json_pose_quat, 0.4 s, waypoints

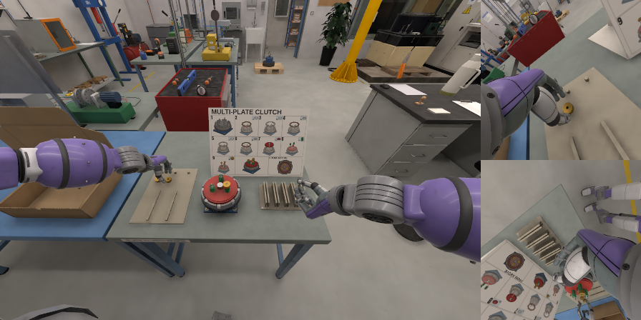R 410 -91 1021, 75 57 -33, -36 -6 -93, 14, tips 14 23 124, 24 50 125, 7 52 125, -10 43 56. L 438 438 903, 0 0 -100, -97 -22 0, 37, tips 15 -21 124, 24 -73 125, 6 -72 125, -10 -40 66. Base. Head 14 45. Camera 83 19 1437, 69 17 -70, 24 -97 0
{"right": {"position": [0.410, -0.091, 1.021], "rotation": [0.541, -0.695, 0.423, -0.211], "gripper": 0.014, "thumb": [0.014, 0.023, 0.124], "index": [0.024, 0.050, 0.125], "middle": [0.007, 0.052, 0.125], "ring": [-0.010, 0.043, 0.056]}, "left": {"position": [0.438, 0.438, 0.903], "rotation": [0.002, 0.782, -0.623, -0.001], "gripper": 0.037, "thumb": [0.015, -0.021, 0.124], "index": [0.024, -0.073, 0.125], "middle": [0.006, -0.072, 0.125], "ring": [-0.010, -0.040, 0.066]}, "base": [0.000, 0.000, 0.000], "head": [0.240, 0.779]}

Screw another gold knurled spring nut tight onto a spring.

{"right": {"thumb": [0.013, 0.023, 0.124], "index": [0.024, 0.050, 0.126]}, "left": {"position": [0.439, 0.436, 0.880], "gripper": 0.038, "ring": [-0.010, -0.040, 0.065]}}
